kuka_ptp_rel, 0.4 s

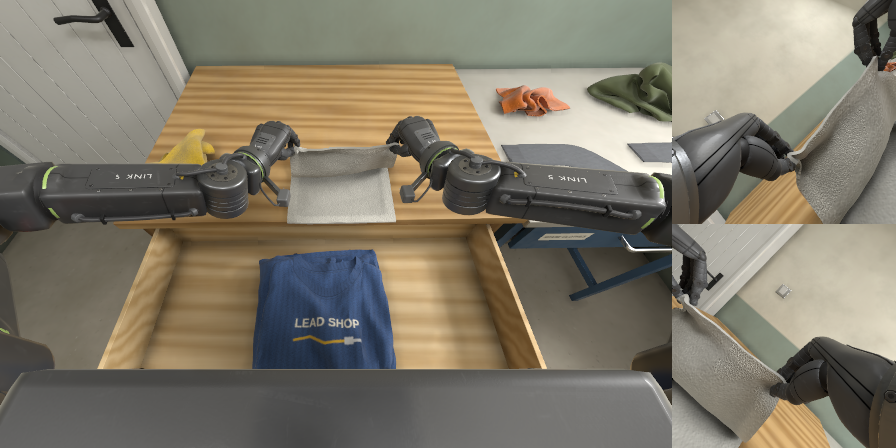R joints 82 58 -100 127 -8 -48 94, 550 -118 275, 62 24 -75, 70 27 66, 0, tips 14 31 105, 19 42 106, 2 39 106, -11 38 102, -24 39 92. L joints 84 52 -105 125 -11 -53 99, 551 89 265, 62 -24 -75, -70 27 -66, 0, tips 12 -34 104, 18 -47 107, 4 -40 104, -11 -39 103, -23 -40 92. Torso joints 661. Base. Head 0 57. Camera 123 0 636, 54 0 -84, 0 -100 0

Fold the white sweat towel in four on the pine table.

R: PTP_REL {A1 -10.25, A2 2.44, A3 -1.51, A4 3.08, A5 -17.95, A6 -2.32, A7 7.37}
R: GRIP(0.1)
L: PTP_REL {A1 -9.34, A2 1.66, A3 -2.06, A4 3.16, A5 -15.73, A6 -3.67, A7 4.70}
